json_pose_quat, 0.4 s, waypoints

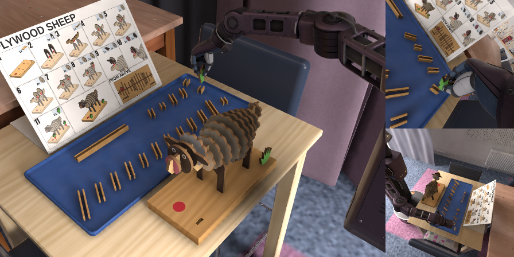R 689 -262 74, -1 0 -100, 94 35 -1, 2, tips 13 33 104, 17 48 104, 3 47 101, -8 34 55, -18 33 50. Base. Camera 53 522 712, 50 -58 -65, -76 -65 0
{"arm": {"position": [0.689, -0.262, 0.074], "rotation": [0.002, -0.572, -0.820, 0.003], "gripper": 0.002, "thumb": [0.013, 0.033, 0.104], "index": [0.017, 0.048, 0.104], "middle": [0.003, 0.047, 0.101], "ring": [-0.008, 0.034, 0.055], "little": [-0.018, 0.033, 0.050]}, "base": [0.000, 0.000, 0.000]}

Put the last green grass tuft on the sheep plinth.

{"arm": {"position": [0.688, -0.261, 0.073], "rotation": [0.003, -0.572, -0.820, 0.003], "gripper": 0.000, "thumb": [0.014, 0.042, 0.100], "index": [0.018, 0.043, 0.102], "middle": [0.003, 0.043, 0.100], "ring": [-0.008, 0.034, 0.056]}, "base": [-0.106, -0.005, 0.002]}
